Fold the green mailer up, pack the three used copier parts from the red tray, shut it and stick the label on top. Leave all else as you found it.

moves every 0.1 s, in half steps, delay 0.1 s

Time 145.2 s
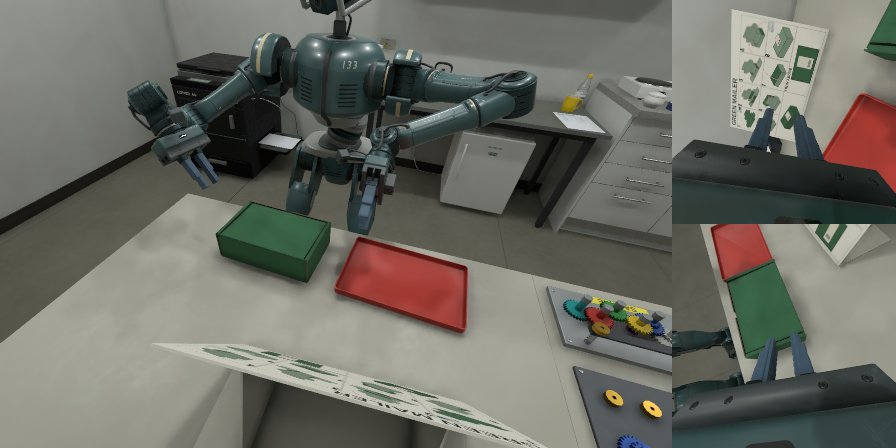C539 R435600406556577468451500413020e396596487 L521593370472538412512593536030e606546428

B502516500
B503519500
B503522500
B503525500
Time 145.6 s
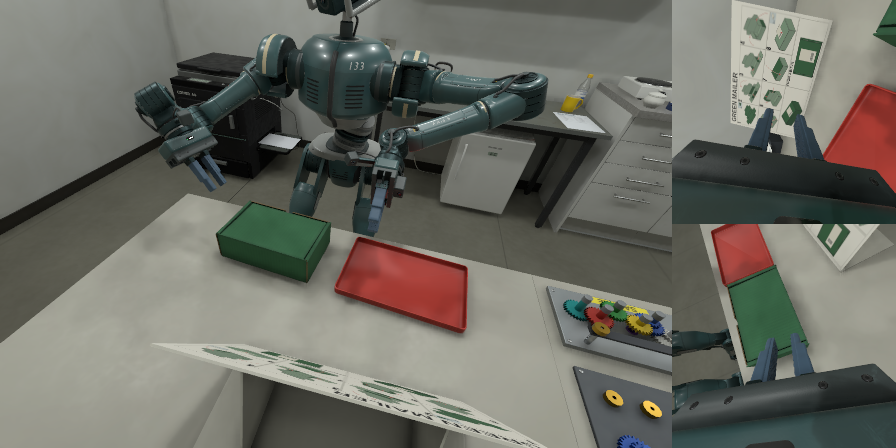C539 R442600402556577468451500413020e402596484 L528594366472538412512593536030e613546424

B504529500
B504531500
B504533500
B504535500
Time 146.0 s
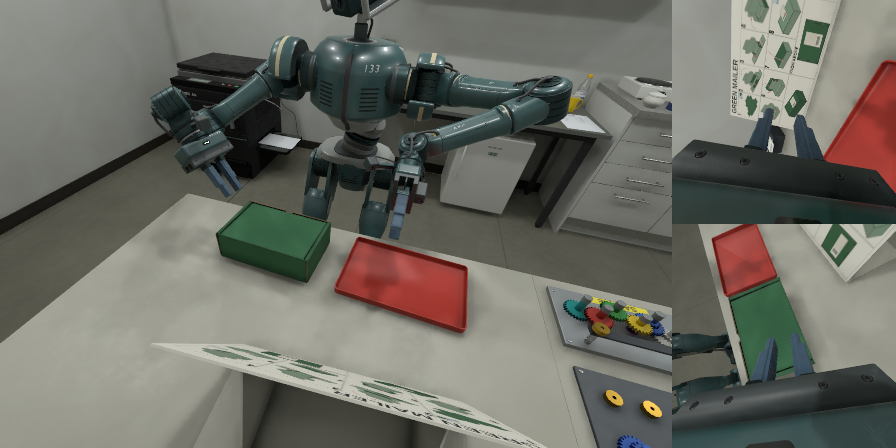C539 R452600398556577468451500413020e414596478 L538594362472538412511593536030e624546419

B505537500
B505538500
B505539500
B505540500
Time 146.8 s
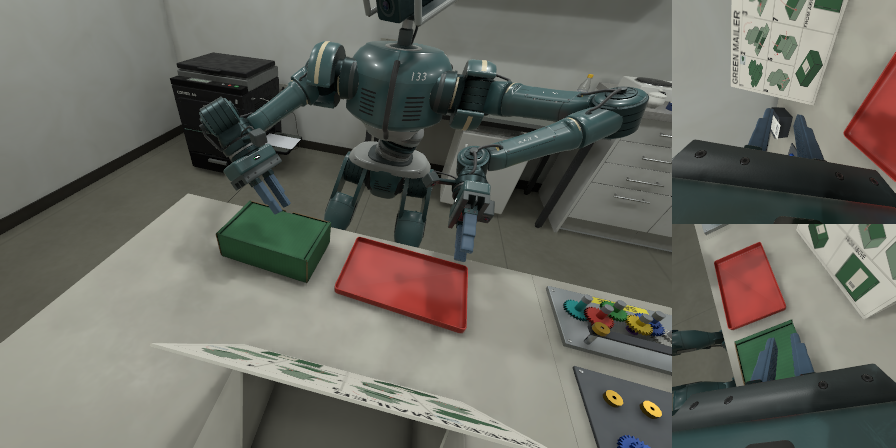C539 R482600384556577468451500413020e444596464 L568594348472538412512593536030e654546405

B505536500
B504534501
B504532501
B504530500
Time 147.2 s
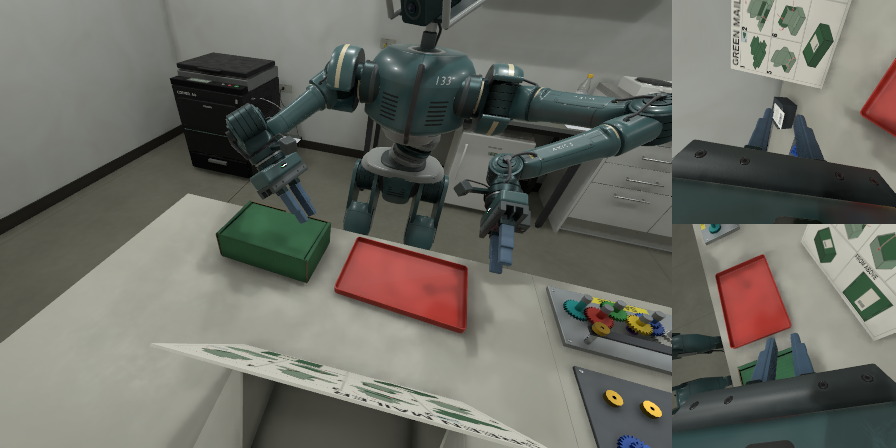C539 R495600377556577468451500413020e458596458 L582594341472538412511593536030e668546399

B504527499
B503523500
B502520500
B502517500
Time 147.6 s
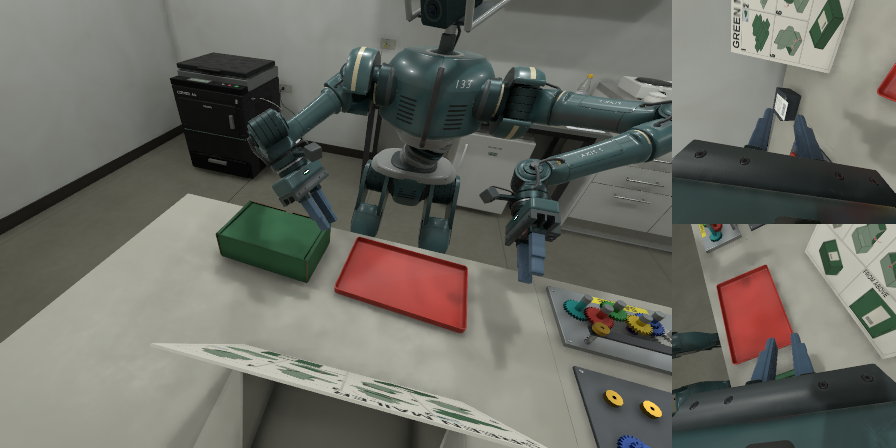C539 R506600372556577468451500413020e467596454 L593594336472538412511593536030e677546394

B502513500
B501509500
B501505500
hold
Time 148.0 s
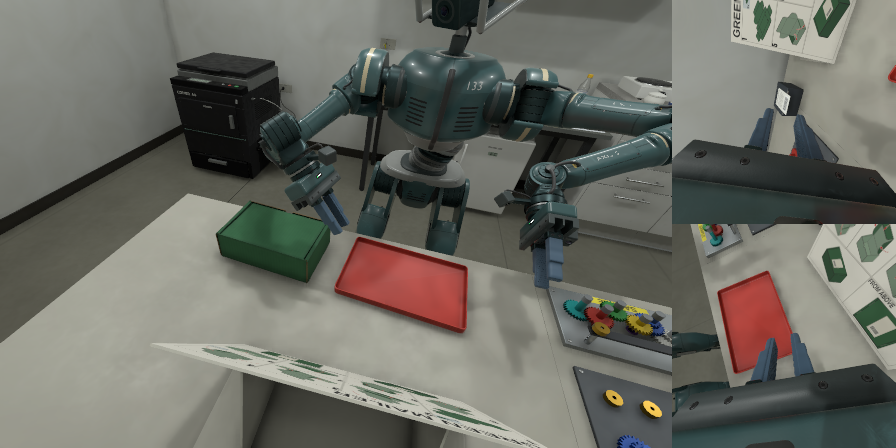C539 R510600370556577468451500413020e471596452 L596594334472538412511593536030e681546392

hold
hold
hold
hold
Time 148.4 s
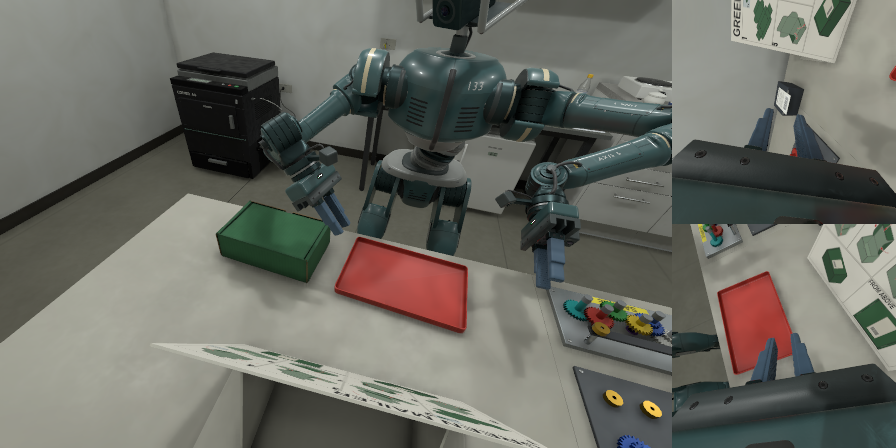C539 R510600370556577468451500413020e471596452 L597594334472538412511593536030e681546392

L508514461502498499500
L513528423504498499500
L518536406504498499500
L518536406504498499500
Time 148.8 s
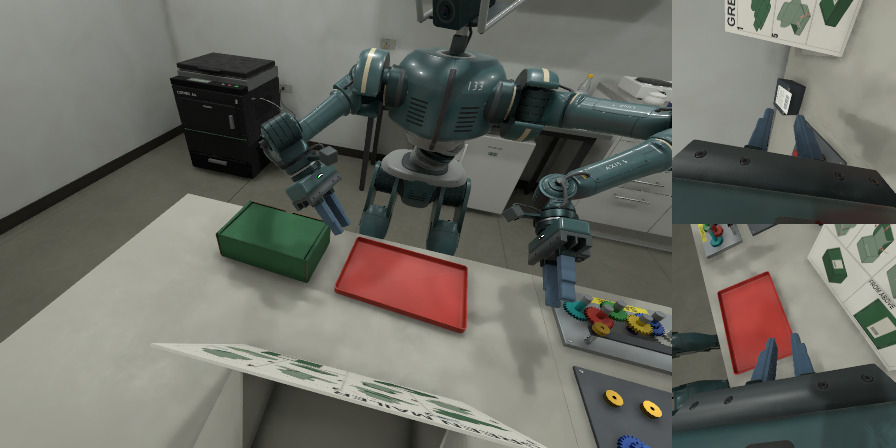C539 R510600370556577468451500413020e471596452 L599599319473540412512592538030e679548391

L517536407504496499500e475526481
L517536407504496499500e472524480
L520536407e467518479
L517530414502498499500e461514478
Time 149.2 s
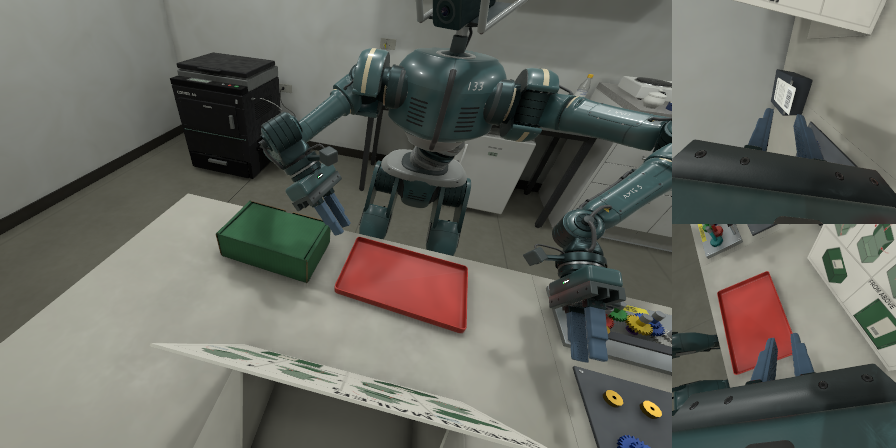C539 R510600370556577468451500413020e471596452 L603606301476542413511591541030e673552386

L509520446502498499500
L503508479
hold
hold
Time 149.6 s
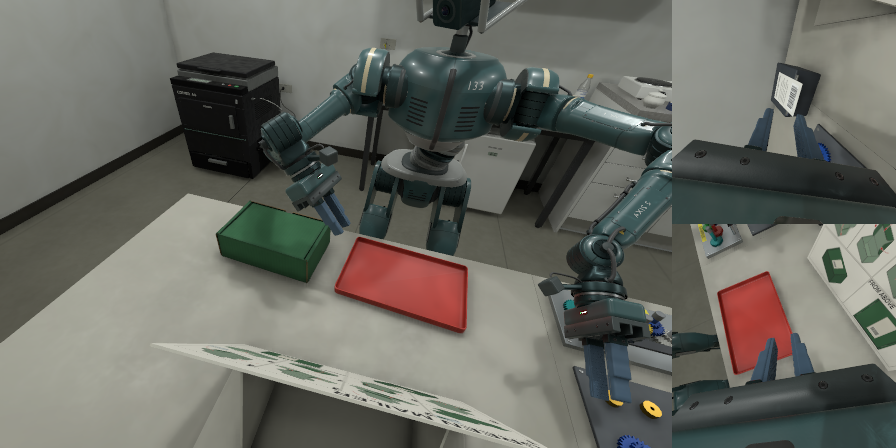C539 R510600370556577468451500413020e471595452 L604609294477543413511590542030e670554385

L495526475
L488554450
L484568441
L485558442
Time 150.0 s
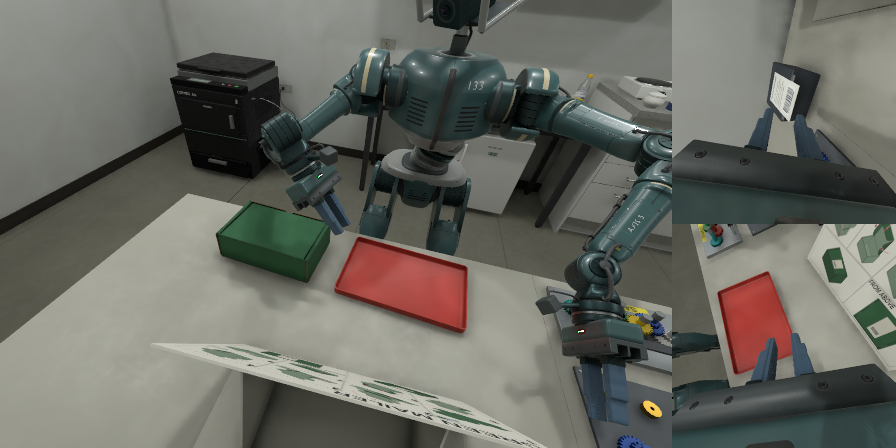C539 R510600370556577468451500413020e471595452 L602618286477544413511590542030e662560381

L487538448
L489520455
L490508461
L490504468
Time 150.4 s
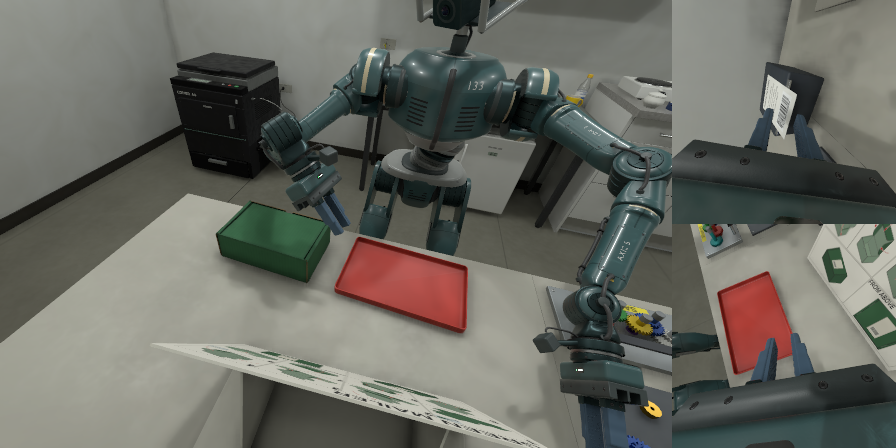C539 R510600370556577468451500413020e471595452 L600624276477544413512590542030e651566379

L494500480
L497498492
hold
hold
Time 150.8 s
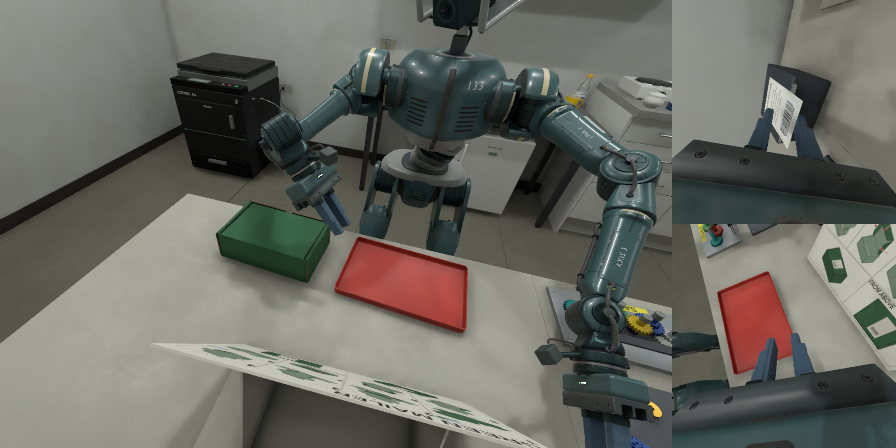C539 R510600370556577468451500413020e471595452 L599624274477544413512590542030e647567378

L504504499500500500470
L509504499
L508484502
L506460508
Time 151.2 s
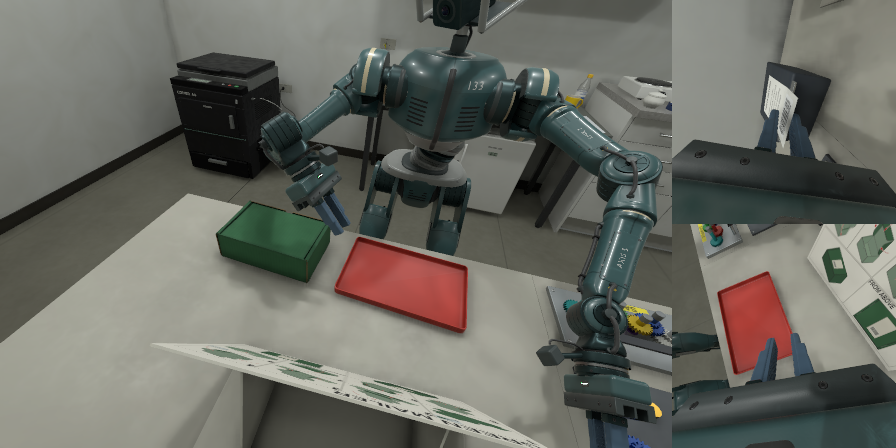C539 R510600370556577468451500413020e471595452 L600622274477544413511590542003e648567378

L510444532496498501500e549456505
L514436556489498502500e581460516
L516436578486500505500e596472527
L510442583486502505500e585484530
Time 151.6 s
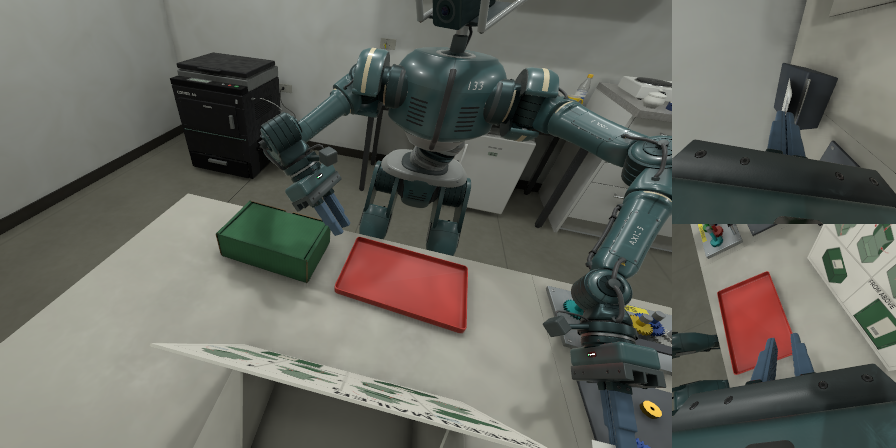C539 R510600370556577468451500413020e471596452 L603609286476537410509593536000e663559382

L489454587488502503500e560488525
L469466591491502501500e536488517
L452478590496502501500e514490507
L443486587e493492497
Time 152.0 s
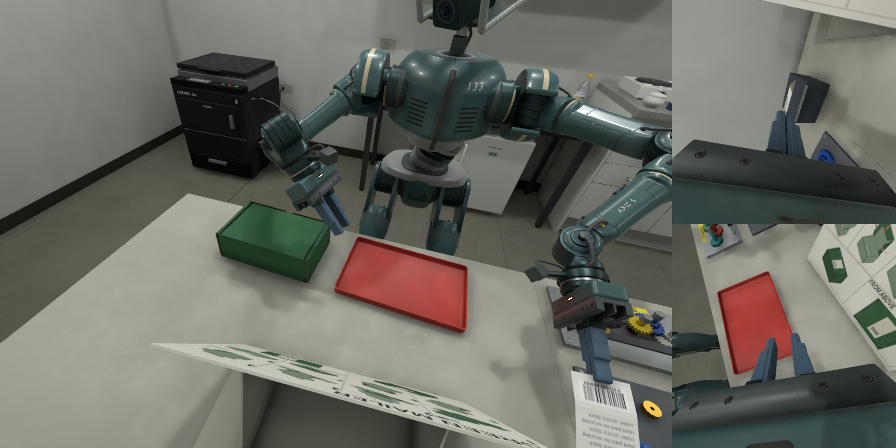C539 R510599370556577468451500413020e471595452 L596602305475531408508595530000e672556385

L438490587500502500500
L437492586
L439488585500502500500
L439490585500502500500e463494484
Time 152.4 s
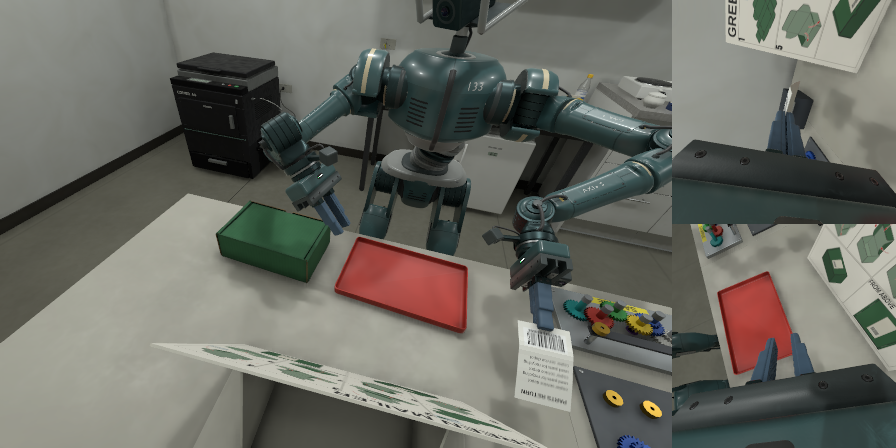C539 R510600370556577468451500413020e471596452 L583600323474531409508595530000e667556383

L439490585e454496482
L439490585500502500500e447498483
L439492585e440500483
R503498493500498500500 L439486585499502498500e431498484
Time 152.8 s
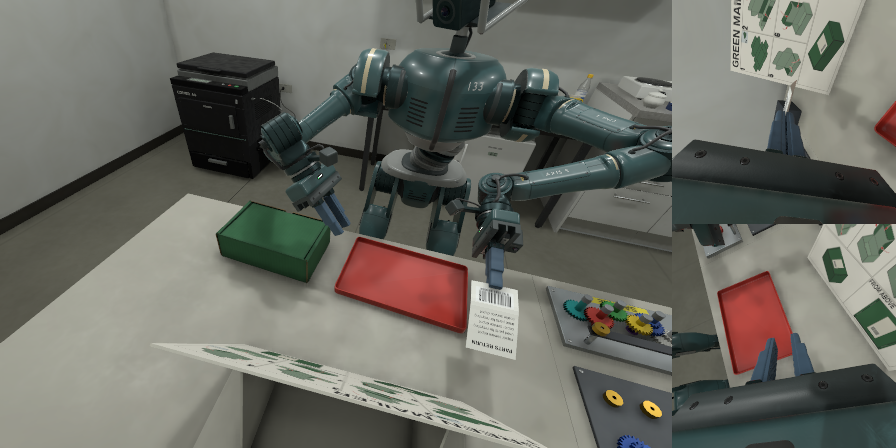C539 R510600370556577468451500413020e471596452 L570597341472531409509595530000e656555380

R510504462502486503500 L440490586499502498500e425504485
R516508434503476508500 L443490580500502500500e427506489
R514506445502482506500 L465494548e451504495
L487498516e482496498
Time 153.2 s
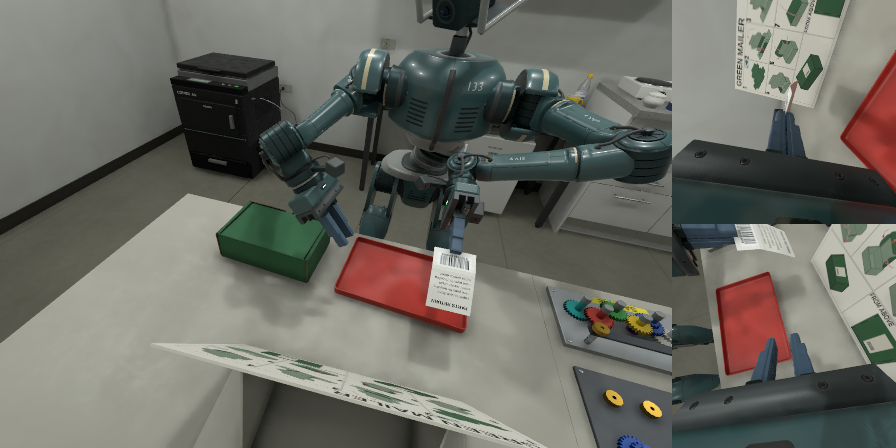C539 R513601360557579477462501408020e477591441 L561596355472532409509595530000e643556378

Le496498501
L500500500
R500500500500500500500
B499498500
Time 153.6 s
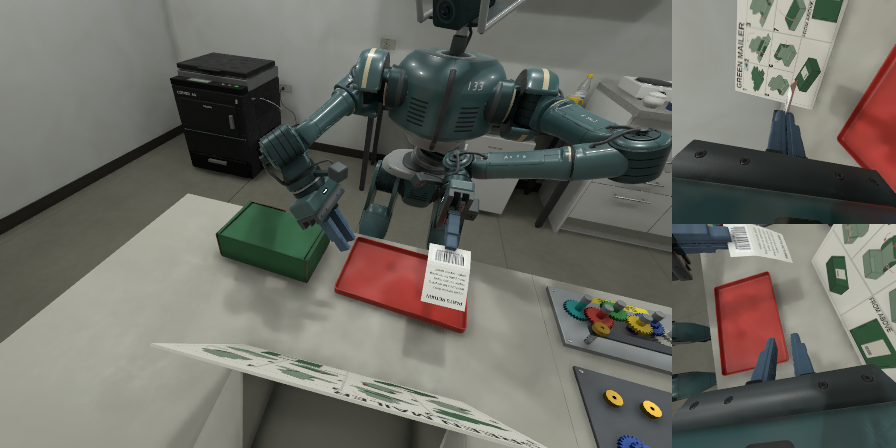C539 R512601360557579476461500408020e477591440 L561596355472532409509595530000e642555378

B498494500
R500500500 B497489500
B496485500
B494481500
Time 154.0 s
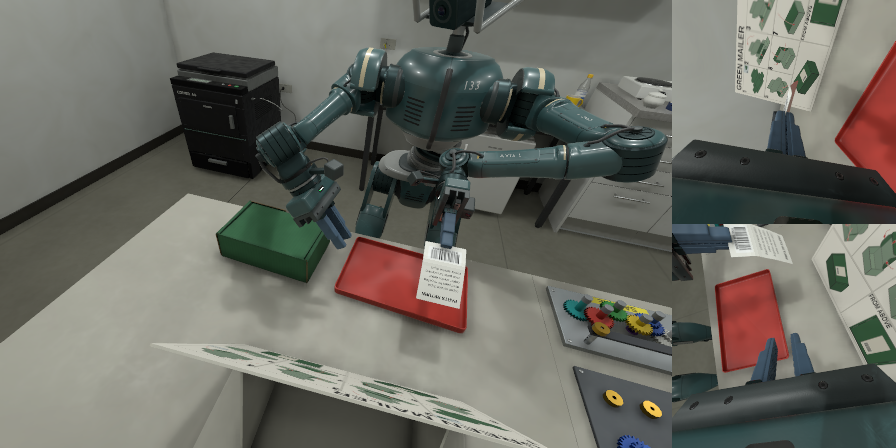C539 R509601363557579476462500408020e473591443 L557596357471532410509595530000e639555380

B493478500
B492474500
B491471500
B490468499
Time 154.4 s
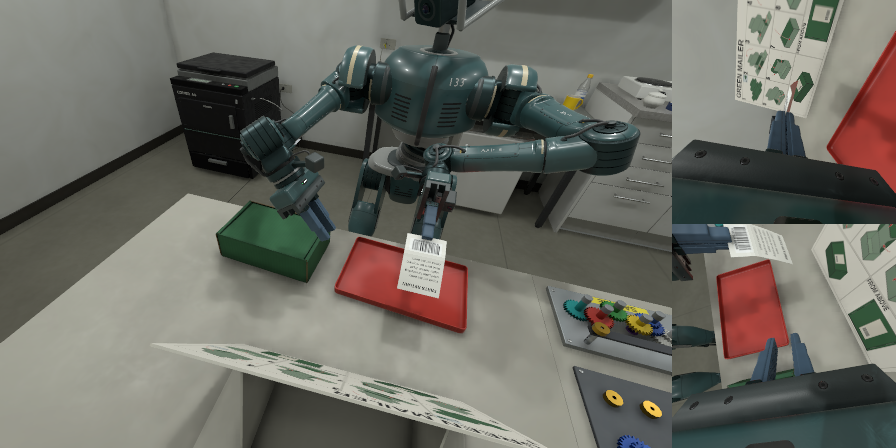C539 R500601369557579476462500408020e464591449 L548596363471532410509595530000e630555386

B490466499
B489464500
B489462500
B488461500
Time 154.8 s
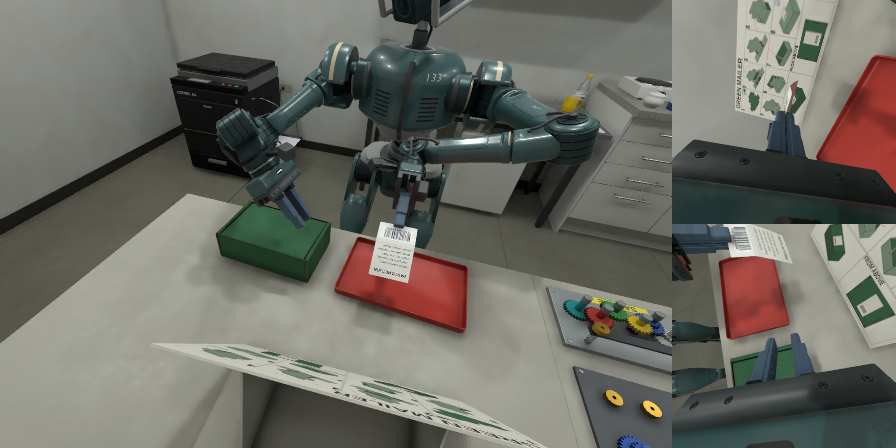C539 R487601378557579476461500408020e451591458 L535596372471532410509595530000e616555395

B488461500
B488461500
B488462499
B488462499
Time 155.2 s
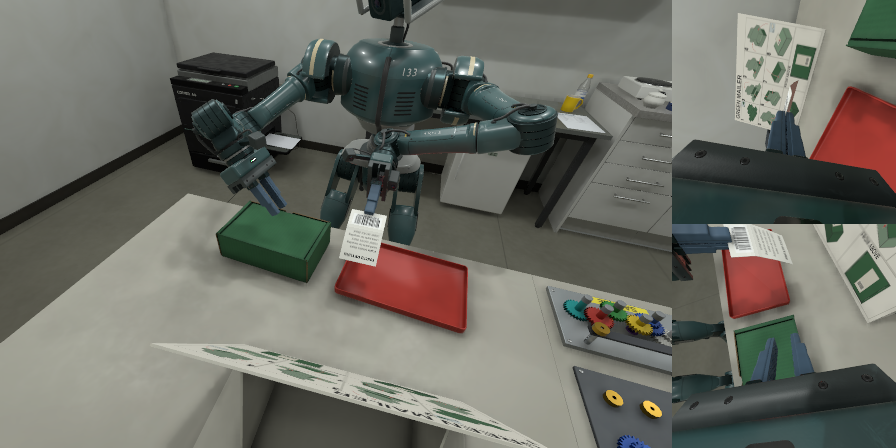C539 R472601388557579476461500408020e437591468 L521596382471532410509595530000e602555405

B489464500
B490466500
B491469500
B491471500
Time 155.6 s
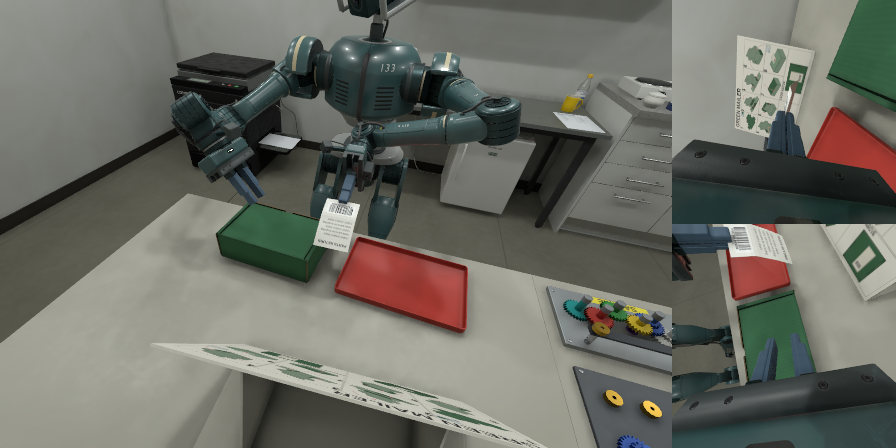C539 R460601397557579476461500408020e424591477 L508596391471532410509595530000e589555414

B492474500
B493478500
B495482500
B496486500
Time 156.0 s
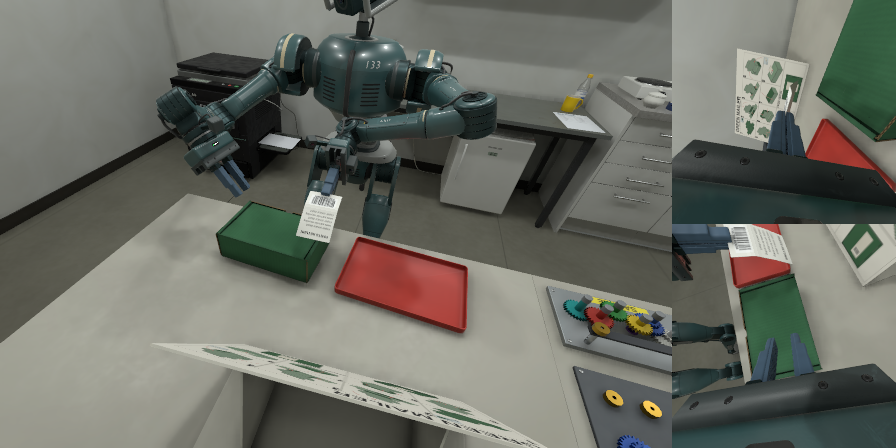C539 R451601403557579476461500408020e416591483 L499596397471532410509595530000e581555420

B497490500
B498494500
hold
hold
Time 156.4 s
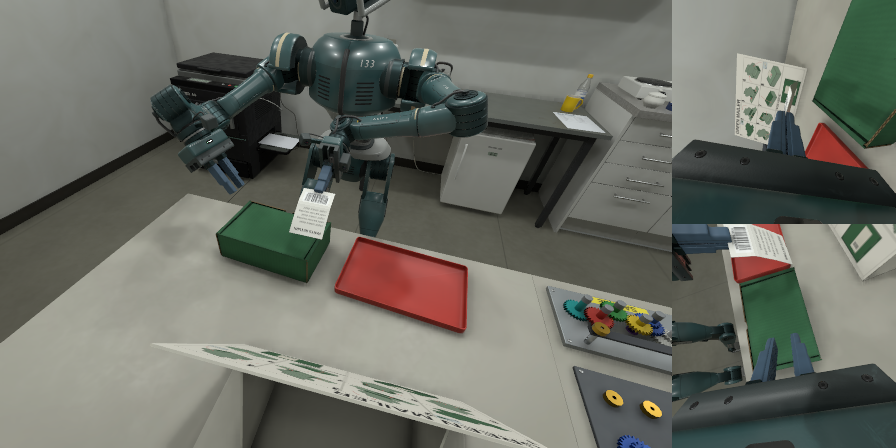C539 R449601405557579476461500408020e413591484 L497596399471532410509595530000e579555421

hold
hold
hold
R517520489501498502500 L460514515500502500500
R534540479 L417528531500504500500
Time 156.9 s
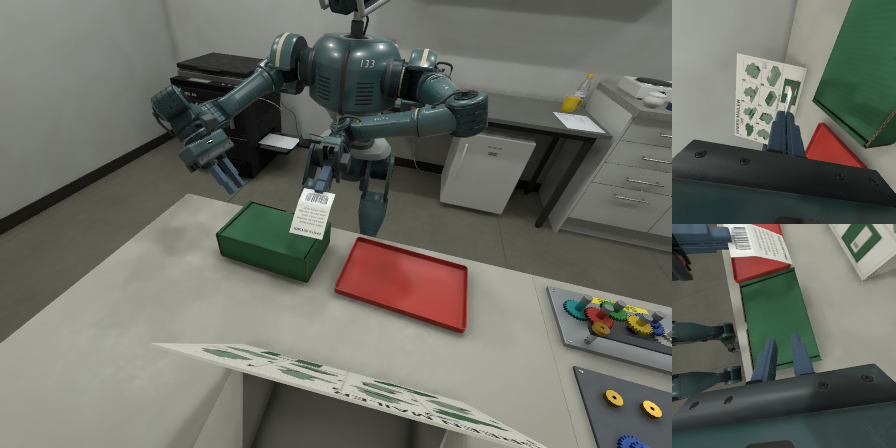C539 R450602404556579477462500408020e414591484 L495597400471532410509595530000e576556421

R543552474502496503500 L396536539498506501500e388532506
R543550474501496504500e518508488 L400536538497506499500e396530514
R544548475501496504500e530508480 L414540534e411532519
R539544476501498504500 L434542527500504500500e430534521
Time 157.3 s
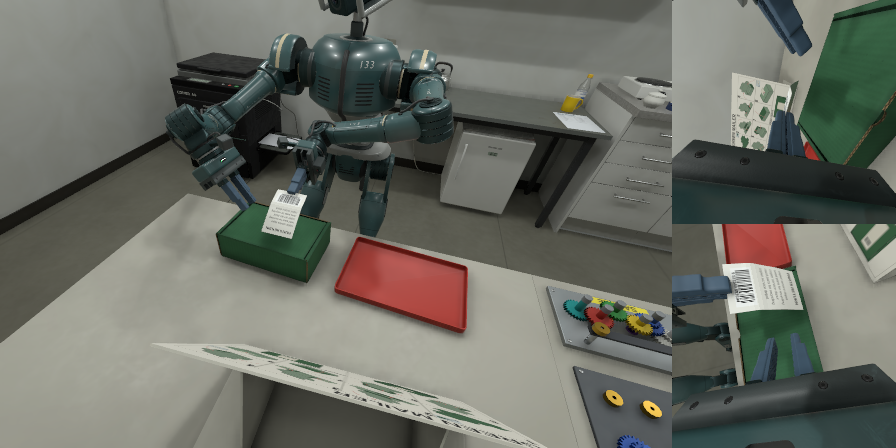C539 R459613398555581479464500407020e420593480 L474605407469531410511595529000e554564424

R534542482501498502500 L462544518
R529538490501498502500 L483544511
R518532495 L499542506
R511524498 L503538508
